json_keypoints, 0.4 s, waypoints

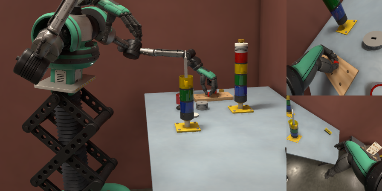R 379 -400 426, 0 0 -100, 100 0 0, 96, tips 15 -12 123, 21 106 124, 4 106 125, -13 107 122, -28 104 102. L 612 328 42, 0 0 -100, -99 16 0, 5, tips 15 -37 124, 24 -57 126, 7 -57 125, -10 -40 62, -21 -39 56. Base. Camera 743 -1616 580, -23 94 -27, 97 23 -6
{"right": {"points": [379.2, -400.1, 545.8, 321.2, -399.6, 425.8, 437.2, -399.4, 425.8], "thumb": [14.9, -12.1, 123.0], "index": [21.1, 105.7, 124.2], "middle": [4.0, 106.3, 125.3], "ring": [-12.5, 106.7, 121.6], "little": [-28.2, 104.4, 102.2]}, "left": {"points": [612.5, 327.7, 161.9, 599.8, 329.9, 42.0, 624.6, 325.8, 41.9], "thumb": [15.5, -37.2, 124.2], "index": [23.8, -57.4, 125.6], "middle": [6.7, -57.5, 125.2], "ring": [-9.9, -40.0, 62.2], "little": [-20.9, -39.4, 56.0]}, "base": [0.0, 0.0, 0.000]}

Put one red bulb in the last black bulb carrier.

{"right": {"points": [379.2, -400.2, 545.8, 321.2, -399.7, 425.8, 437.2, -399.5, 425.8], "thumb": [14.9, -12.0, 123.1], "index": [21.1, 105.6, 124.3], "ring": [-12.6, 106.7, 121.6]}, "left": {"points": [600.5, 313.8, 203.2, 590.5, 316.0, 83.2, 610.1, 312.0, 83.2], "thumb": [16.3, -45.2, 121.9], "index": [22.8, -52.6, 124.2], "middle": [6.5, -53.2, 123.3], "ring": [-9.9, -40.0, 59.2], "little": [-20.9, -39.4, 54.0]}}
